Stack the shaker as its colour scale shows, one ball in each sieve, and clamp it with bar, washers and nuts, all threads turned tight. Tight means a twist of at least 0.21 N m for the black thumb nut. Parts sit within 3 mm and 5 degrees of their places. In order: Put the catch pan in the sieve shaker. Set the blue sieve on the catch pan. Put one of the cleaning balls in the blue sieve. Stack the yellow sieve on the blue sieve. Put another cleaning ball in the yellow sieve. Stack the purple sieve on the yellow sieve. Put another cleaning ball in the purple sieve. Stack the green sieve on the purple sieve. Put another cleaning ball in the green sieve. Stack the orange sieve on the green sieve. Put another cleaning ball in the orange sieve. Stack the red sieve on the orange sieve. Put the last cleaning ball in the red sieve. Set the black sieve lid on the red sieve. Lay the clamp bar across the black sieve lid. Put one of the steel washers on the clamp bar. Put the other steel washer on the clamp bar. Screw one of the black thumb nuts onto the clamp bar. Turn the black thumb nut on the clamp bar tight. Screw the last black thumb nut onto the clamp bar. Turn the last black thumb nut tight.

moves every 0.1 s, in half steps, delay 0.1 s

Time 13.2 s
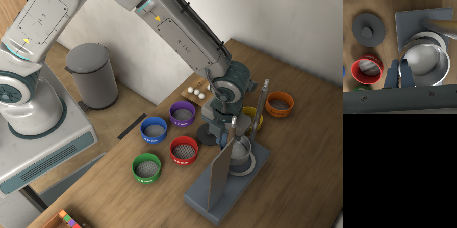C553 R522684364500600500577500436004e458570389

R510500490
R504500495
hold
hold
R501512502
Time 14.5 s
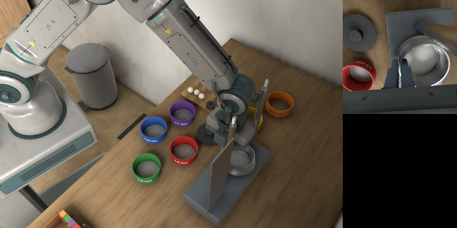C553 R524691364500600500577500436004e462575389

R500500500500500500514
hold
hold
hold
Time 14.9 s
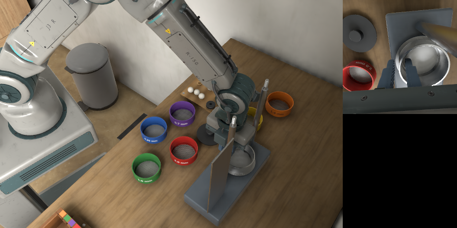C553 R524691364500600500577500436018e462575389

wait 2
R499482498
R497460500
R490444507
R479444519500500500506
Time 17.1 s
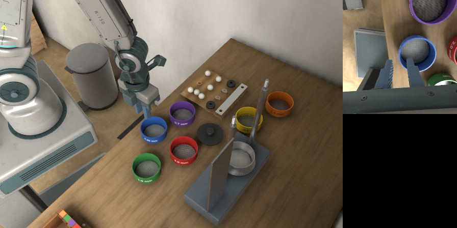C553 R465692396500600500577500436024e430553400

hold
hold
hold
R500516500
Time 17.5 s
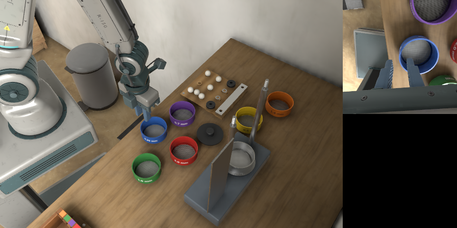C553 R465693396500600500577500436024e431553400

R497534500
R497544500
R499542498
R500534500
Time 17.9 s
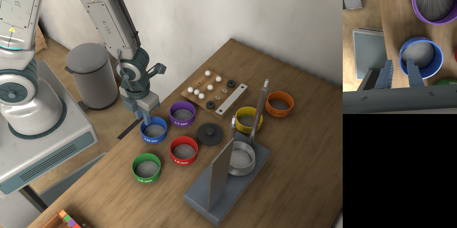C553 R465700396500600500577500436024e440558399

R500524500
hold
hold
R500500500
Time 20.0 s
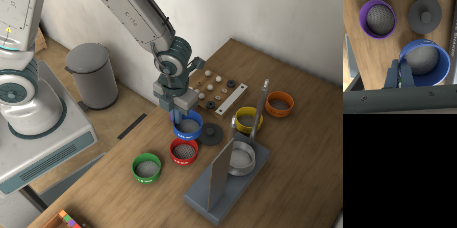C553 R496680381500600500577500436004e440557396

R597478445
R589488442
R577498443
R557502456
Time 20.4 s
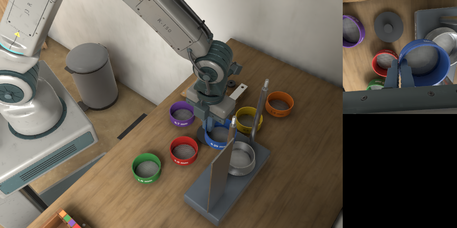C553 R516677370500600500577500436004e452565391

R537500469
R519500483
R511500489
hold
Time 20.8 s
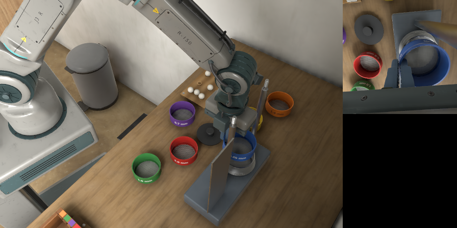C553 R523677364500600500577500436004e455568389

hold
hold
hold
R501514502
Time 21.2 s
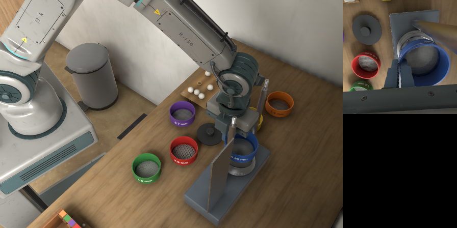C553 R523677363500600500577500436004e456568389

R501526502
R500530500
R500522500
R500518500
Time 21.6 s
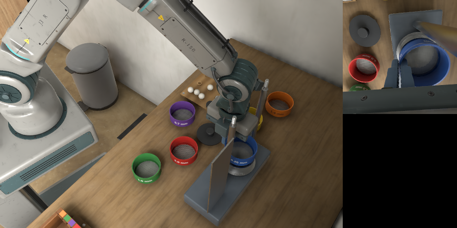C553 R523682364500600500577500436004e458570389

R500516500
hold
hold
hold
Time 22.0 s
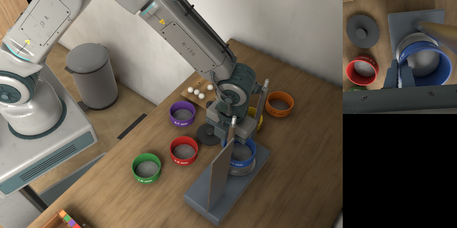C553 R523684364500600500577500436004e459571389

hold
hold
hold
R500502500
R500502500498500504500
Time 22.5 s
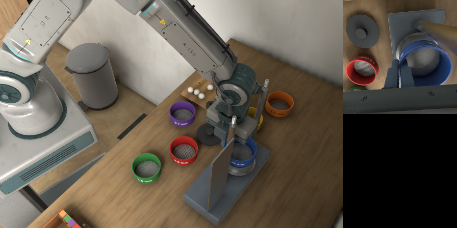C553 R523684364500600500577500436004e459571389

R500502500493500508500
R501504502
R501506502
R499506498
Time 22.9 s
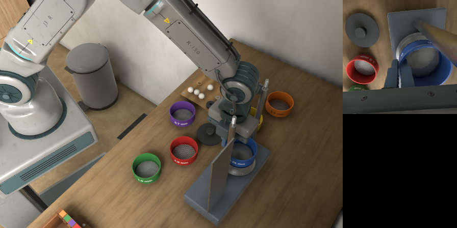C553 R524685364497600497577500436004e460573390

R500506500
hold
hold
hold
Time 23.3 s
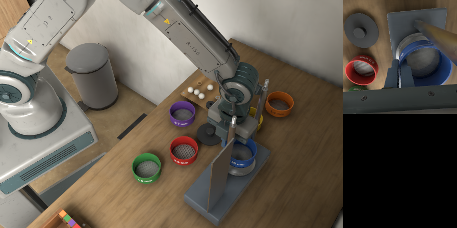C553 R524685364497600497577500436003e460573390

R500500500
R500500500502500499500
R500500500505500496500
Re498498501
R501500502
R501502504
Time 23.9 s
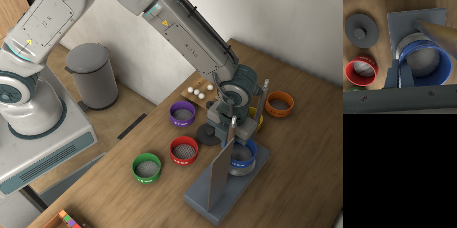C553 R524686364499600499577500436003e460573390

hold
R497500500
R499500498
hold
R500500497
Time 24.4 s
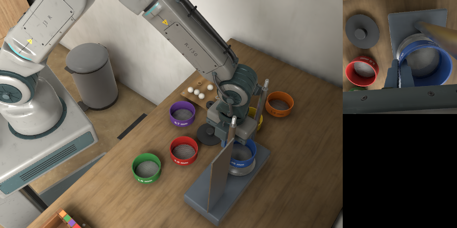C553 R523686364499600499577500436003e460573390

R502500499
hold
R500502500
hold
R498502501
hold
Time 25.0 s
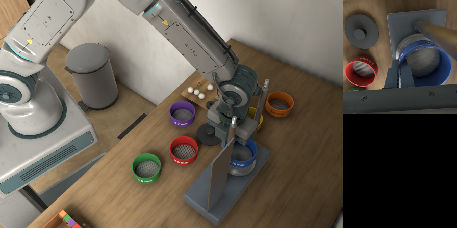C553 R524686364499600499577500436003e460573390

hold
R500502500500500500515
hold
hold
R500500500
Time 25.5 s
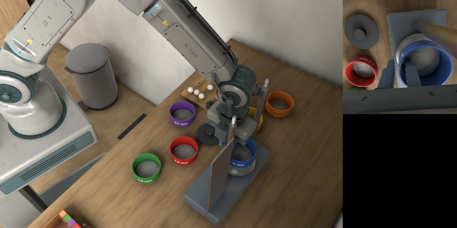C553 R524686364499600499577500436018e460573390

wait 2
R500480500
R500454500
R500424500
R500402500
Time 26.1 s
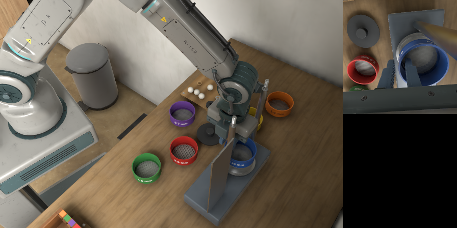C553 R524680364499600499577500436018e456569390

R500390500
R498390501498500501514
R496406511
R492428526
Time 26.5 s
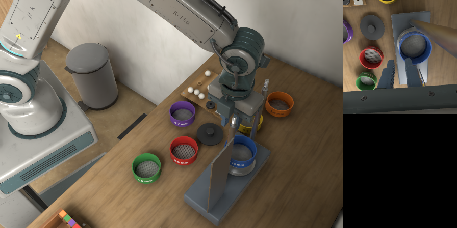C553 R523657364500600499577500436033e447562391

R487470548
R481508570
R478538586
R475552592
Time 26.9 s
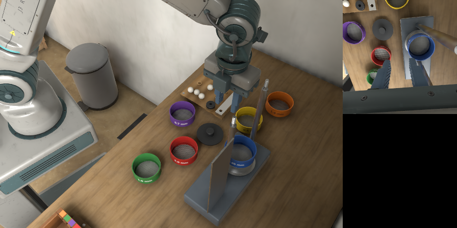C553 R520653375499600499577500436032e442559396

R476558594502500499500
R480558596
R486558597
R492560597
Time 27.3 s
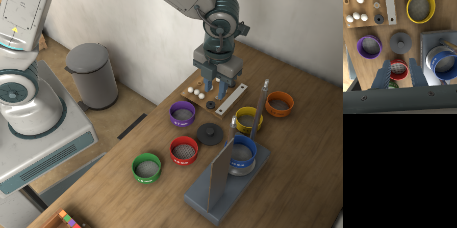C553 R515665395500600499577500436032e442559403

R499560597
R505558598e523530553
R509558597e526534556
R514558593502500499500e528540552
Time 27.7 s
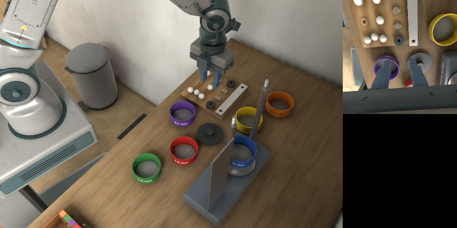C553 R515678416499600499577500436032e447566414

R514564577
R512566559
R506556534
R502540516
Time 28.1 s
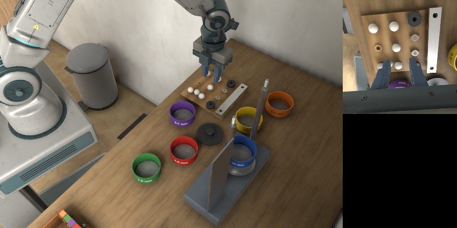C553 R518691431500600499576500436032e454574422

R501524504
R500514500
hold
hold
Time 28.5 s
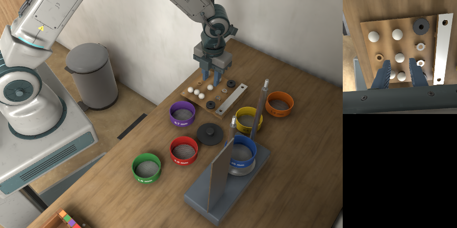C553 R518696432500600500576500436032e455576423

R500500500
hold
R500502500
R500510500
R498520501
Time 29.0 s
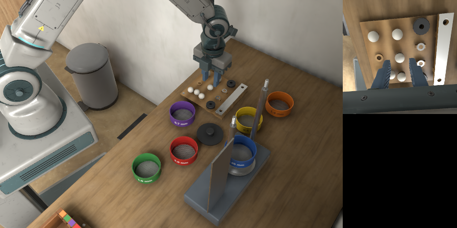C553 R518697432500600500576500436032e456577423

R500528503
R500530500
R500524500
R502514499
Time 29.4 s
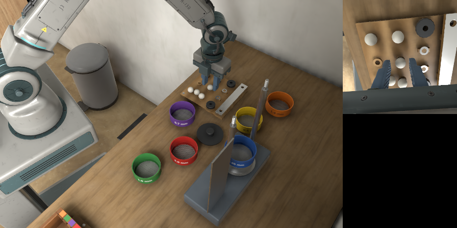C553 R518702432500600500576500436032e458580424

R500506500
hold
R500500500500500500483
hold
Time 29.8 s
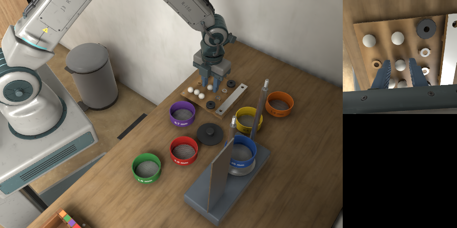C553 R518703432500600500576500436019e458580424

hold
hold
R500500500500500500496
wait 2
R499480498
R499456496
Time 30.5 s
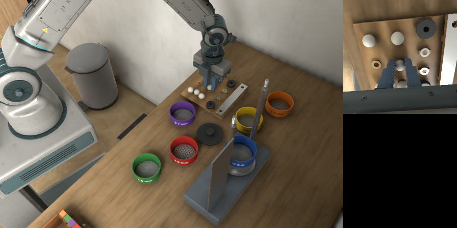C553 R518702432500600500576500436018e458580423

R497434477499500498500
R496426452496500495500
R493436422495500494500
R491452401495500494500
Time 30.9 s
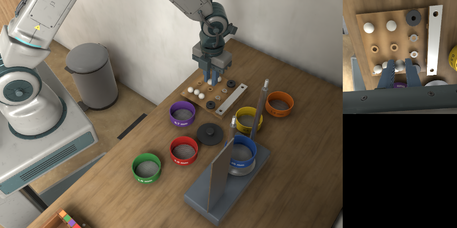C553 R517688423503600498577496436018e451570418

R491464391495500494500
R490464389492500493500
R489464390492500493500
R490464392492500493500
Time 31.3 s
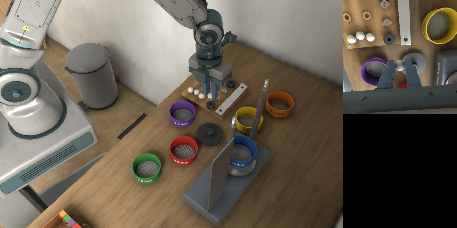C553 R515680400508599494576490436018e446563408

R491464391492500493500
R497464391494500492500e482480463
R513472392495500494500e499492466
R533484396494500495500
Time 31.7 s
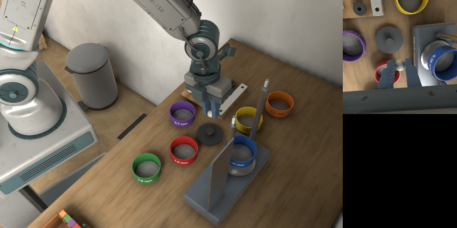C553 R515673377513599490576483437018e442559400

R553496411
R560504431
R552506453
R535504470
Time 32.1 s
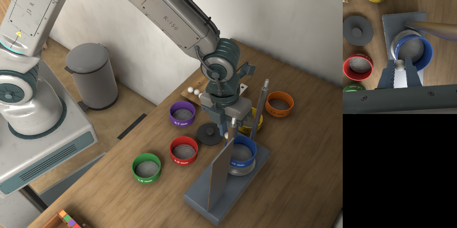C553 R526673361514598488575481437018e451564393

R519500485500500497500
R511500491
hold
hold
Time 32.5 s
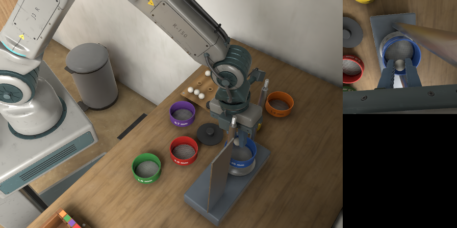C553 R529674359515598488575481437018e453566392

hold
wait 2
R503518498
R506538498
R508548497
